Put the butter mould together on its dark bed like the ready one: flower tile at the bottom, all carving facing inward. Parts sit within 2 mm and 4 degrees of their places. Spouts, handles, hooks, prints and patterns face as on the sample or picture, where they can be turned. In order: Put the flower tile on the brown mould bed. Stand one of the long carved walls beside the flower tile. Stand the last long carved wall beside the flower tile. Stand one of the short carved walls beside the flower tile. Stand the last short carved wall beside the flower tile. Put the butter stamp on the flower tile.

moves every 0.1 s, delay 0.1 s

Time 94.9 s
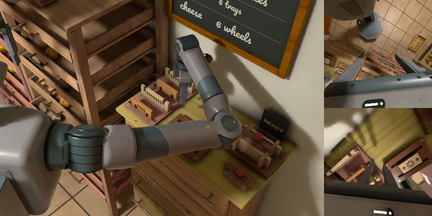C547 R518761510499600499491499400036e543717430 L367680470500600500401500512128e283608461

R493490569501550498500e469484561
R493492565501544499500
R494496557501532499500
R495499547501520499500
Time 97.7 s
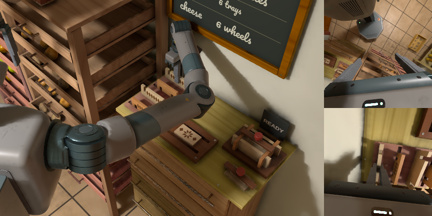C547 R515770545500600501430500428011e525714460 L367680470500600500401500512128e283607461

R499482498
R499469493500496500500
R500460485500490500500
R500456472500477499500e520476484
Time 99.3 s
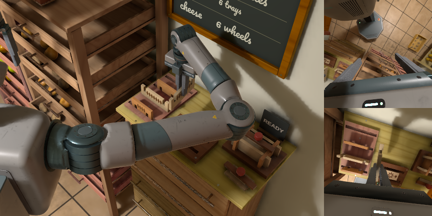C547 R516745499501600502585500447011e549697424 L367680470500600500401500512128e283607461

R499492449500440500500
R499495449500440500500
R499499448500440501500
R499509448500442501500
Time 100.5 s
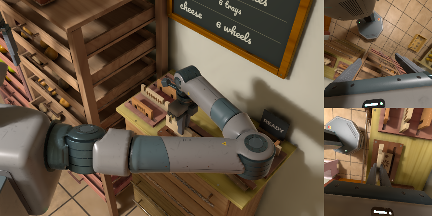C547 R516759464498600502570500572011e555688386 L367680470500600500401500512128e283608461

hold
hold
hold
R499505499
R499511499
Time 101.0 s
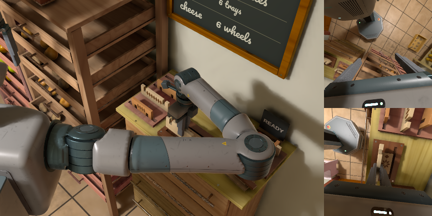C547 R516761464498600502570500572011e555688386 L367680470500600500401500512128e283608461

R499515499
R499514500
R499510499
R500506499501500500500
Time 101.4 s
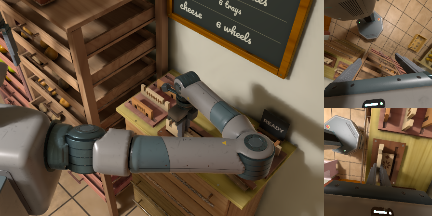C547 R516765464498600502570500572011e555689387 L367680470500600500401500512128e283608461

R501503498
hold
R500501498500500500500
R499502498499500499500
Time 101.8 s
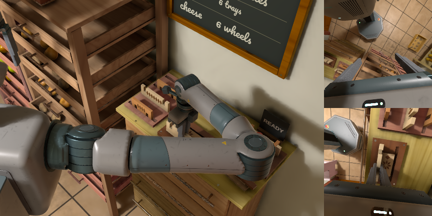C547 R516767464498600503570499572011e555689386 L367680470500600500401500512128e283608461

R499504499498500498500
R498504499497500497500
hold
R499501499
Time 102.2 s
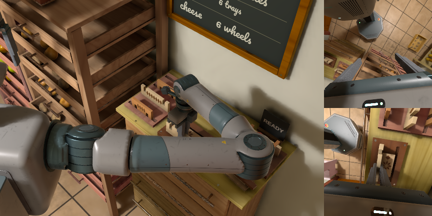C547 R516768464499600501570500572011e555690388 L367680470500600500401500512128e283608461

hold
hold
hold
R499499499
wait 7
R499499499500500500525
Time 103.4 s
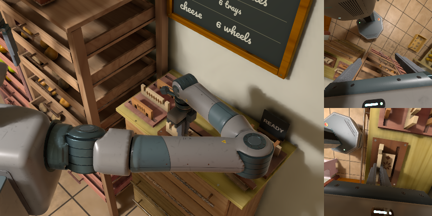C547 R516768464500600500570500572011e555691389 L367680470500600500401500512128e283608461

hold
hold
hold
hold
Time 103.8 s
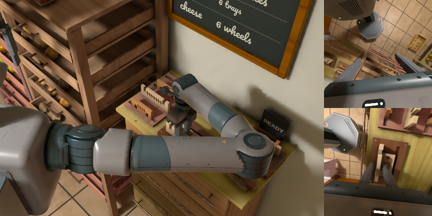C547 R516768464500600500570500572036e555691389 L367680470500600500401500512128e283608461

hold
R499490499
R499481500
R498471501
R495467506
R489469518
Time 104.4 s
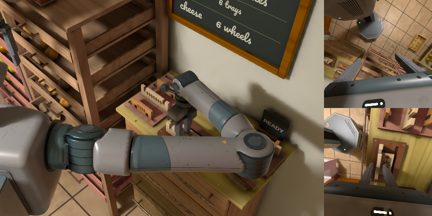C547 R516764464500600500570500572036e555690388 L367680470500600500401500512128e283608461

R482475533
R475483547
R470490555
R468496559
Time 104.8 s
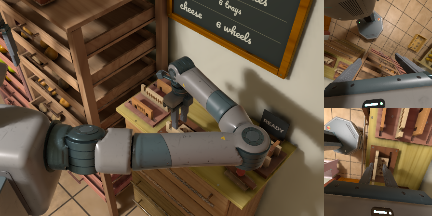C547 R512755472500600500570500572036e554694399 L367680470500600500401500512128e283608461

R467499560
R467501560e477518571
R467502560
R469503557
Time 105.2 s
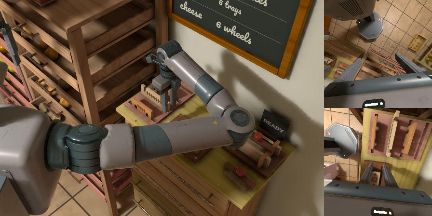C547 R502755492500600500570500572036e549702423 L367680470500600500401500512128e283608461

R471505553
R476506545
R480508536
R486508524
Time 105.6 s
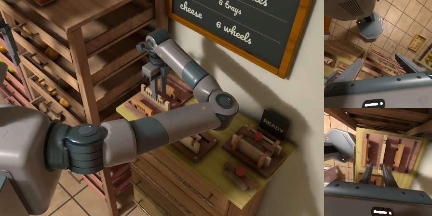C547 R493757511500600500570501572036e540706442 L367680470500600500401500512128e283608461

R491508514
R495505506
hold
R499500500
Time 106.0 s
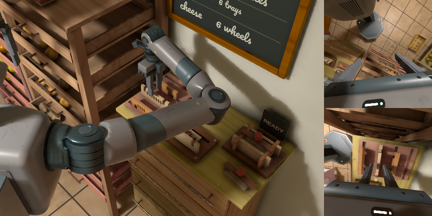C547 R489759517500600500570500572036e536708448 L367680470500600500401500512128e283608461

hold
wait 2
R499506499
R500514499
R500522498
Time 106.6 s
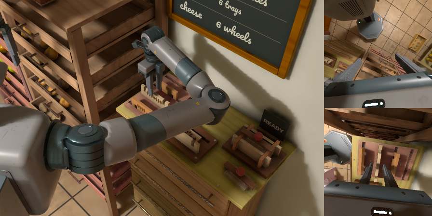C547 R489760518500600500570500572036e536708448 L367680470500600500401500512128e283608461

R500525499
R499521499
R499515499
R499508499
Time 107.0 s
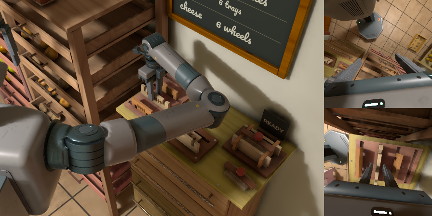C547 R490768518500600500570500572036e536711447 L367680470500600500401500512128e283608461

hold
hold
R499499499500500500464
hold
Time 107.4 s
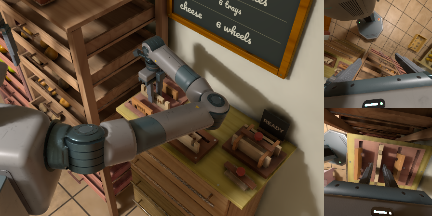C547 R490770518500600500570500572036e536712447 L367680470500600500401500512128e283608461

hold
hold
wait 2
R499491499
R500484498
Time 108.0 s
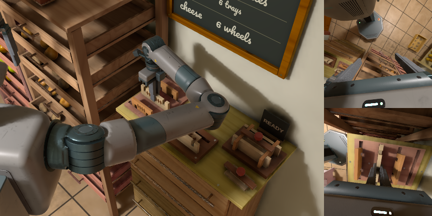C547 R489770518500600500570500572011e536712447 L367680470500600500401500512128e283608461

R504478494
R510478488
R521479477
R531482465499500499500
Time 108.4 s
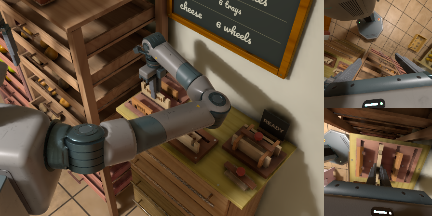C547 R491765516500600500570500572011e537710446 L367680470500600500401500512128e283608461

R540484456
R544487451
R545489449498500499500
R545490449
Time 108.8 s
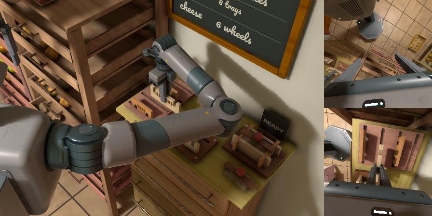C547 R502760504501600500570499572011e545706432 L367680470500600500401500512128e283608461

R545492450498500499500
R544493452
R539496457499500499500
R533498463
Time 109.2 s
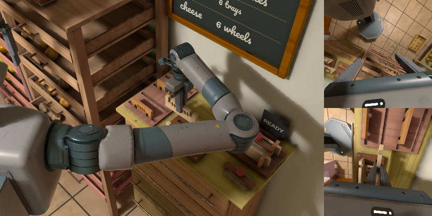C547 R517757488502600499570500572011e552699413 L367680470500600500401500512128e283608461

R524502472
R517505480
R509509488
R504510494
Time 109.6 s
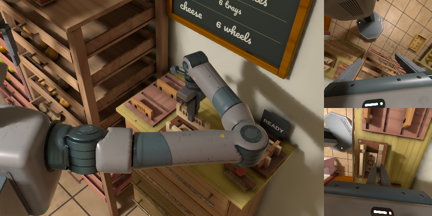C547 R527758478502600498570500572011e554695399 L367680470500600500401500512128e283608461

hold
hold
R499500499
hold
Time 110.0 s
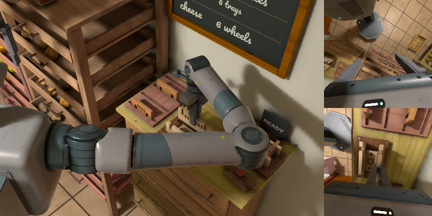C547 R528761476502600498570500572011e554694398 L367680470500600500401500512128e283608461

hold
R499505499
R499510498
R499514498
R499513499
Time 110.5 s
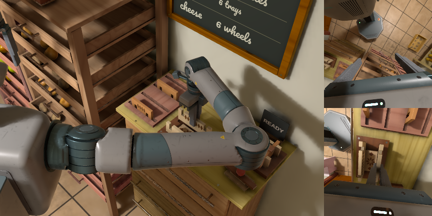C547 R528762476502600498570500572011e554695398 L367680470500600500401500512128e283608461

R499510499
R498506500
R497503501
R497501501
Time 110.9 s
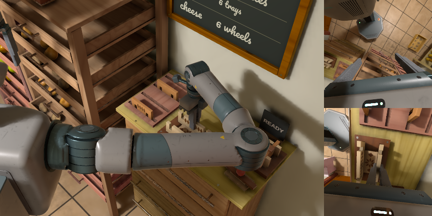C547 R528767476502600498570500572011e554695397 L367680470500600500401500512128e283608461

R497501500
R499502499501500501500
R499503498
R500503498502500502500
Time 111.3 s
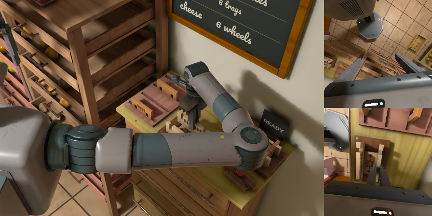C547 R528767476502600498570500572011e554696398 L367680470500600500401500512128e283608461

hold
hold
R500500498500500500500
hold
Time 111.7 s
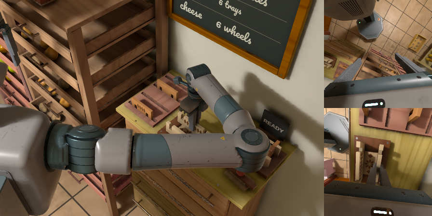C547 R528768476500600500570500572011e554695396 L367680470500600500401500512128e283608461

hold
R499500499
R499500499500500500525
hold
hold
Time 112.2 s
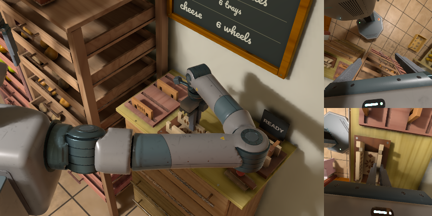C547 R528768476500600500570500572025e554695396 L367680470500600500401500512128e283608461

hold
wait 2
R499489499
R499479499
R498469502
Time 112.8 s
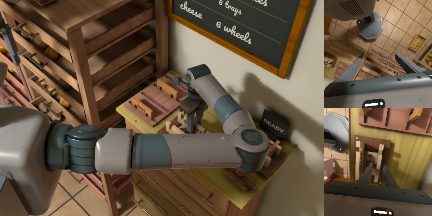C547 R528768476500600500570500572036e554695396 L367680470500600500401500512128e283608461

R496466506
R489469519
R482476534e495511542
R476485548e490516560
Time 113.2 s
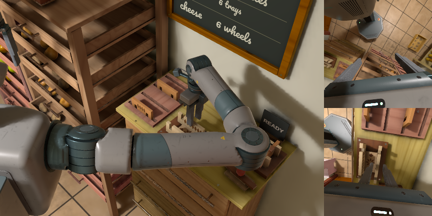C547 R527758478500600500570500572036e554694398 L367680470500600500401500512128e283608461

R472492557
R470498560
R469501561
R469503561
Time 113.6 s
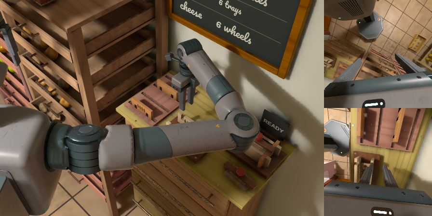C547 R519755495499600500570501572036e551700418 L367680470500600500401500512128e283608461

R469504560
R470506558
R472507554
R477508546
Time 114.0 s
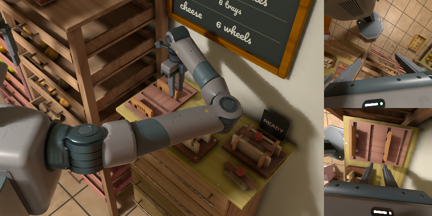C547 R510757515499600499570501572036e542705439 L367680470500600500401500512128e283608461

R481509536
R487509524
R492508514
R496505507
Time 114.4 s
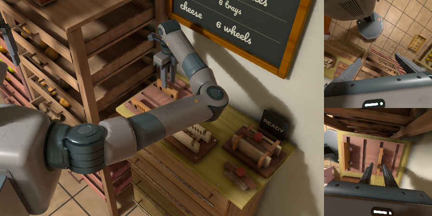C547 R503760529500600499570501571036e534707452 L367680470500600500401500512128e283607461

hold
hold
hold
hold
